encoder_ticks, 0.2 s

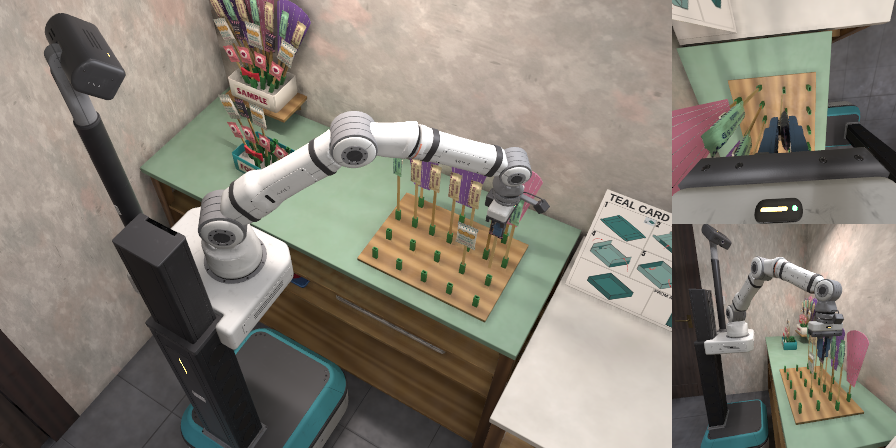R joints 56 48 65 0 66 34, 441 -563 269, 1 0 -100, -100 1 -1, 14. Torso joints 594. Base. Camera -595 -819 1566, 50 37 -78, 54 -84 -5
2685,2595,2789,2052,2804,2440,14,594,0,0,2048

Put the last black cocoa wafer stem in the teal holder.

2661,2545,2834,2055,2803,2463,9,594,0,0,2048
